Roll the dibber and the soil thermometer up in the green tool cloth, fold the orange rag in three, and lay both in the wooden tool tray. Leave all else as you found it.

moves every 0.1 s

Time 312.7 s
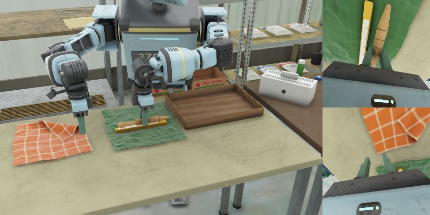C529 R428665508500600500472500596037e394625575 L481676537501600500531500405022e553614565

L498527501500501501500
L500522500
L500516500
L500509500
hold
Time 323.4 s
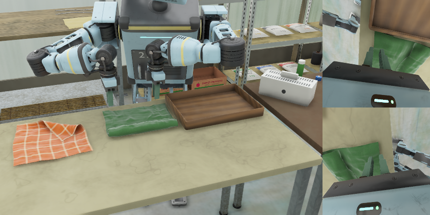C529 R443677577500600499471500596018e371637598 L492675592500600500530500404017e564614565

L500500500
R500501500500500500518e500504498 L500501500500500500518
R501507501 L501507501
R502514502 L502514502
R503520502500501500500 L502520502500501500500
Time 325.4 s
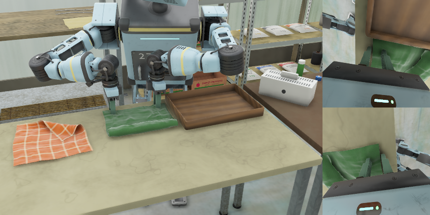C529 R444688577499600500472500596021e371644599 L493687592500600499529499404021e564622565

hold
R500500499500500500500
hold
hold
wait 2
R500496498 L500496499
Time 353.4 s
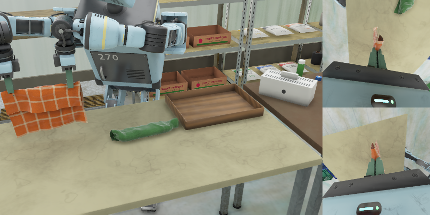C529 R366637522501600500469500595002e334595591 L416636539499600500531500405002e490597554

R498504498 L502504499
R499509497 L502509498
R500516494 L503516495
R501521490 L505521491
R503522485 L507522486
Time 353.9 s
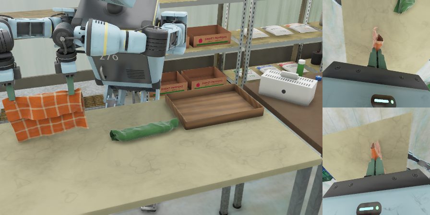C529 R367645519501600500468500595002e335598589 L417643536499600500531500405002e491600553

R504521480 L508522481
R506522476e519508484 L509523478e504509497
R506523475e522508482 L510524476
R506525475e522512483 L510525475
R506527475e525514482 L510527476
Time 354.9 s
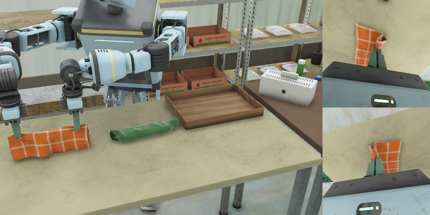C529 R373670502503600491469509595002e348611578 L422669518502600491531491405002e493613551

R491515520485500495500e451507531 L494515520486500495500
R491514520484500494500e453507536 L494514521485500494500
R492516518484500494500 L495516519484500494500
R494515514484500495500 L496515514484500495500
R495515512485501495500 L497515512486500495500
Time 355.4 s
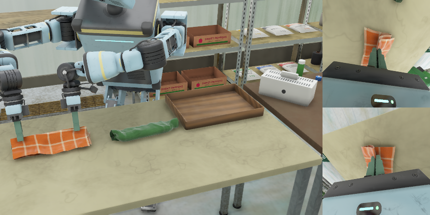C529 R370678511512592463471539587002e325615595 L419677528511592463529461412002e489612552

R496513511488500496500 L498514511489500496500
R496512511492500497500 L498513512492500497500
R496509509495500498500 L498510510495499497500
R496507506497500499500 L498507507497499498500
L500504504
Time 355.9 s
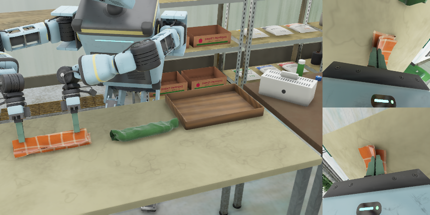C529 R368683516516587453473550582002e318620605 L418682532515587453527450418002e483613554

hold
R499500500
L501501500
R498501500499501500524 L501501500500500500524
L501501501
R499500501500500500500 L500500502
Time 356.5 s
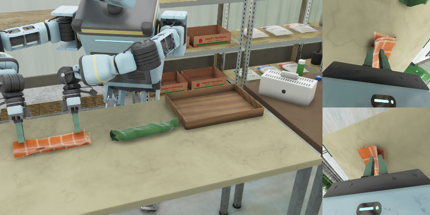C529 R368683516516587452473550582020e318620605 L418682533515587453527450418024e483614554

R499499504502500501500 L498499504502500500500
R498498508505500502500 L497498507504500501500
R496496511511500504500 L496496511511500503500
R495493512517500506500 L496493513518500506500
R497489508521502507500 L498488508521498508500e515500495
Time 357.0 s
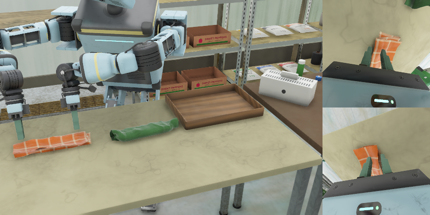C529 R366681521511594467471535589026e319617603 L416680538511594467529466411026e486615553

R499484501522504507500 L501484501521495508500e516500495
R501485496518511504500 L502485495516489507500
R501490493512518501500e520492479 L504491493510482506500
R500493491507524500500e515493486 L504494492505476504500
R501498492504527499500e511497490 L504498493503474503500
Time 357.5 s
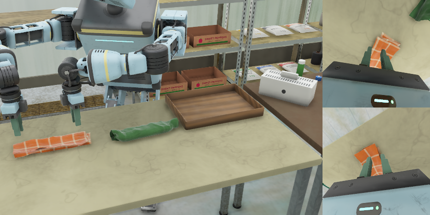C529 R366675519502600494495506600026e330611590 L418674536502600493555493417026e492615551

R501500492503528499500e510498491 L504500493502472503500
R501501492503528499500 L504501493501472503500
R500500492503528499500 L504501493501472503500
R500500492503528499500 L504500493501472503500
R501500492502528498500 L504500493502471503500
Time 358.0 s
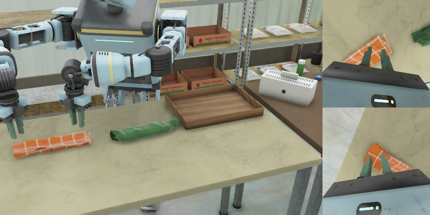C529 R367675514502600498547500588026e335611586 L420674532499600497590500457026e495617550

R502500492502528498500 L504500493502471503500e506499499
R500500492503528499500 L504500493501472502500
R501501492503528499500 L504500493501472502500
R501501493503527499500e509498494 L504501494502473503500
R501500493503526499500 L504500493501475503500
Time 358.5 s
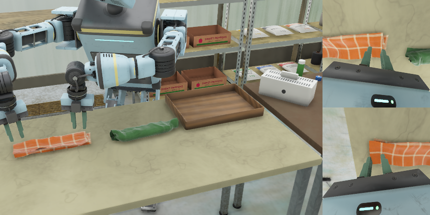C529 R367675510505600501585495552026e340612582 L422674528495600498599505509026e499618550

R501499494502520499500 L503499495501480502500
R501500496501514499500 L501499497501486501500e503497500
L500500499500493501500
R499500499500502500500 L500500499
R500500500 L501500500500500500500
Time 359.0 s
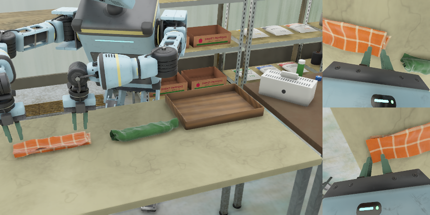C529 R367675508507600502595493531026e343612581 L423674527493600497595508531026e500617550

hold
R500500500500500500530 L500500500500500500530
R499503500 L501503500
R499507500 L503507501
R499512501 L506512502500501500500
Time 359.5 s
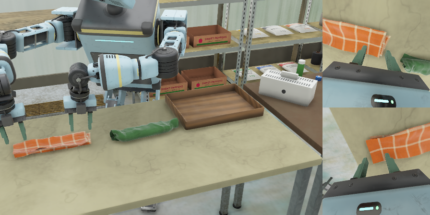C529 R367676508507600502595493531056e342613581 L423675527493600497595507531056e501618549

R499515501 L507515502
R500518501500501500500 L505518502
R500520500 L503520501
R500517500 L501517500
R500513500 L500513500
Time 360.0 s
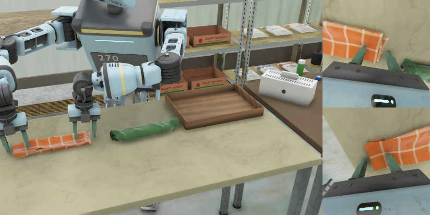C529 R367686509507600502595493530056e343618580 L426685527493600498595507531056e503624549

R500506500 L500507500
R500502500
hold
hold
R505502502501500498460 L495503499500500502460
R511502504501500496460 L489502497499500503460
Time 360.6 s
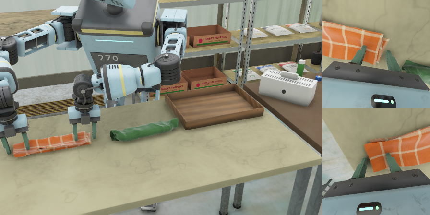C529 R368687509507600502595493530047e343618580 L426686527493600498595508531055e503625550

R514502504502500495460 L485502495498501505460
R513502504502500495490e501500499 L485502495499501505460
R509502503501499497491 L491502497499500504500
R503503501501500499495 Le501499500
R500502500500500500495 L500503500500500500500
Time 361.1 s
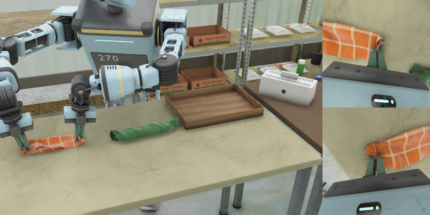C529 R373687510513599504594486530005e343619580 L420686526486599495594515530003e501625550

R499502500500500500500
hold
hold
hold
R499496500 L500497500
R499489500 L501490500
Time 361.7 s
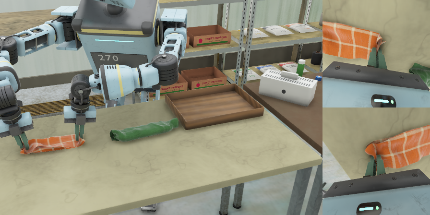C529 R373686511513599504594486530005e343618581 L420685526487599496594514530003e501625550

R499478499500500501500 L501478500501500499500
R499469500499500502500 L502469501501500498500
R503466502499501502500 L506467502500500498500e501479498
R508469505500502502500 L512470504500501498500e508480498
R520476512500503501500 L523476506501503498500e521486498
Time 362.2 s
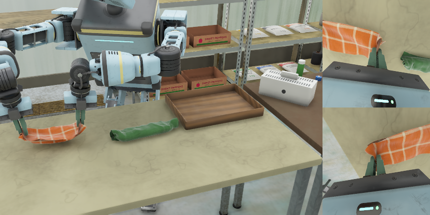C529 R375670512510599503595489528005e341611582 L424669527490599496595511529003e503616549

R532483518500504501500e499485503 L534483508501505499500e533491498
R540490523500506501500e501487501 L542489511500506499500e544493500
R544492525500507500500e503489499 L546491512500507499500
R546494527501507500500 L547494513501507499500
R545493526501507500500 L547493513501507499500
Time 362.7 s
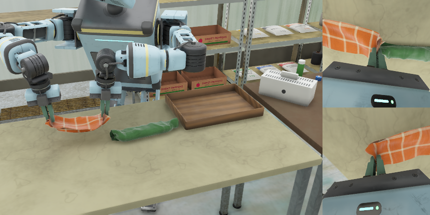C529 R398665525509600502598491517005e342604582 L448664533491600498598510517003e525613550

R545493526500507500500 L548493513500507499500
R545493526500507500500e515491493 L548493513500507499500
R545493526500507500500e519488492 L547494513501507499500
R545494526501507500490e523487491 L547493512501507499500
R545494526501507501500e526490490 L547493513500507499500
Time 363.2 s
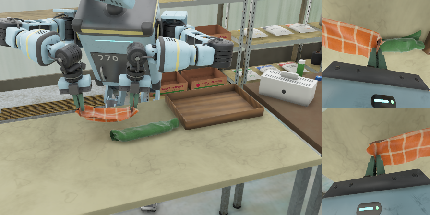C529 R424661539508600501600492504004e352598578 L474660540491600499600509504003e551612558

R545493526500507501500e529490490 L547493513500507499500
R545494526500507500500e530491491 L548494513501508499500
R545493525500507500500e533490492 L547493512500507499500
R542493524500507500500e533492493 L545493512500507499500
R539494522500506500500e532492495 L541494511500506499500
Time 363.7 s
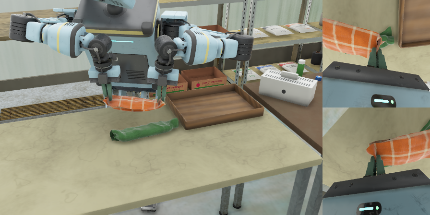C529 R448657552507600499599493492004e369593573 L500656547492600500599508491003e573612574

R529496517500505500500e524494497 L530496509500505499500
R518498511e516495499 L520497506
R507499504500502500500 L509498502
L503500500500501499500
hold
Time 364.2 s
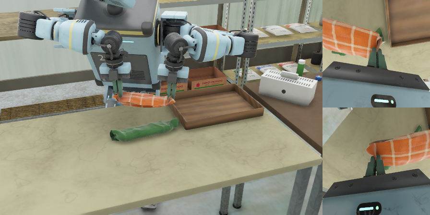C529 R456656556507600499599493488004e377591572 L507655550493600501599507487003e579612582

hold
hold
R498500499 B499502504
B497507515
B494514530
B490520545
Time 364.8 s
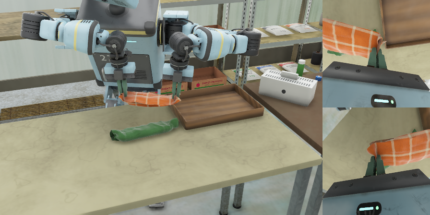C529 R463656557507600499599493492004e384591570 L514655553493600500599507492003e586612589

B487525557
B486529564
R499499500500500500500 B485531568
R499500499 B485530568
B486528564
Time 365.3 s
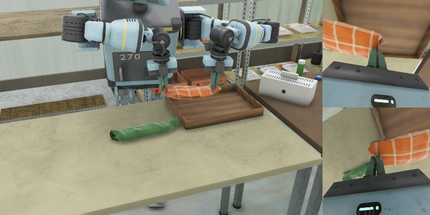C529 R504656569507600501598493516004e424591562 L555655578493600498599507515003e615612629

B487525556
B490520545
B494513531
B497506515
hold
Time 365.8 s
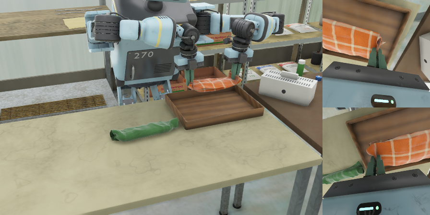C529 R527656582507600502595493531004e449591562 L576655598493600497595508530003e628612658

hold
hold
hold
L501500500
hold
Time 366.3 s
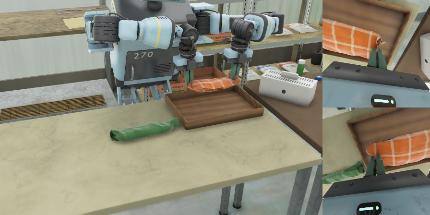C529 R526656581507600502595493530004e448591562 L575655597493600497595507530003e627612657

hold
hold
R500504503 L500504503
R500509505 L500509506
R500516506500500501500 L502516507501500499500
R501522505500499502500 L503521507501499498500
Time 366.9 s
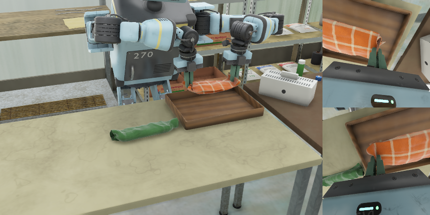C529 R527660583507600502595493530004e450592562 L576659599494600498595507530003e628614658

R503526499499499503500 L504526500501499497500
R505527492499500503500 L505528493501499497500
R505528485499500503500 L506528486501500497500
R506527481e508513500 L507526482501500498500
R506525480499499502500 L506524481500500498500
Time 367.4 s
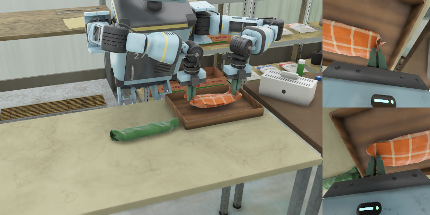C529 R529675578502600501595498530004e455600562 L578674594498600500595502531003e627619654

R506522482 L506522483500500498500
R504519485 L505519486
R503515488 L504515489
R502510492 L502510493
R501507496 L501506496
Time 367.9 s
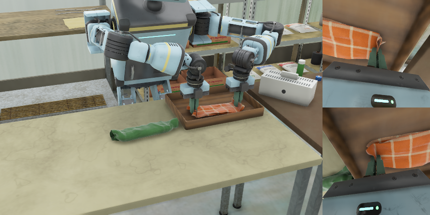C529 R531684571500600500595499531004e458607562 L580683587499600500595501530003e625622649

L501503498
R500501499
hold
hold
R498500499500500501526 L503500501500499500527
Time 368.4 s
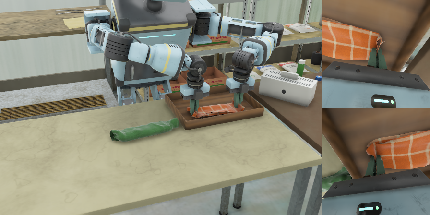C529 R531685571500600500595500531004e458608562 L581684587499600500595501530003e625623649

R495500498 L506500502
R491500497 L509501503
R490500497 L509500503
R491498497 L509498503e502495506
R492495497 L508494503
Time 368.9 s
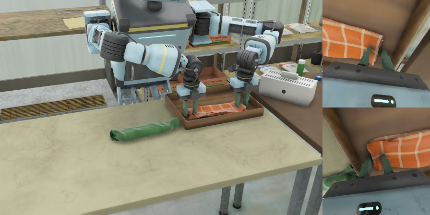C529 R527684569500600500595500531030e454607561 L585683588499600500595501531030e626622652

R495485498e493488499 L505485501
R500477500e498485501 L500478500
R509484503 L492483497500500499500
R515498506 L485496495
R511512504 L489512496
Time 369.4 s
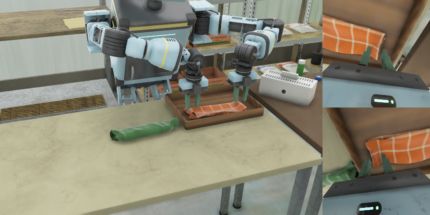C529 R530678570500600500595500531030e456604562 L582677587500600500595500531030e626619651

R504519501 L496520499
R498516500 L501516501
R496505499 L504505501
R496486498e494488499 L505487501
R497471498e493480500 L503471501e501496502
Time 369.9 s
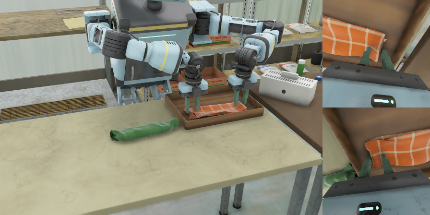C529 R529679570500600500595500531030e456605561 L583678587500600500595500531030e626620651

R498468499 L502467501e501488502
R499473500 L501473501
R499485500 L500485500
hold
R500500500
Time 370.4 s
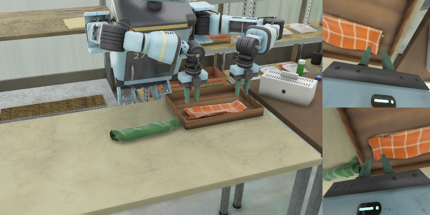C529 R529670570500600500595500531030e454599562 L584669588500600500595500531030e626617651

hold
R499500500500500500540 L499500500500501500540
R493501496500496500540 L494500496500504500540
R485501491500491500540 L486501492500509500540
R473501485500485500535 L474501486500516500533
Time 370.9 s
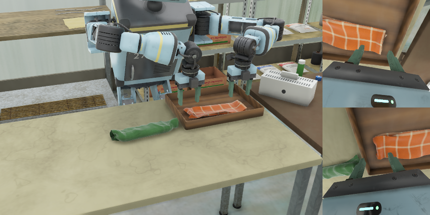C529 R524670567500600500592500540072e451599561 L579669585500600500598500521073e625617648

R463500480500479500500 L464501480500521500500
R457500477500475500500e456500491 L458501477500525500500e481499458
R454501475500473500500e454499493 L455501476500527500500e477498456
R453501475500472500500e452501497 L455500476500528500500e474499458
R453501475500472500500 L455501476500528500500e471500459
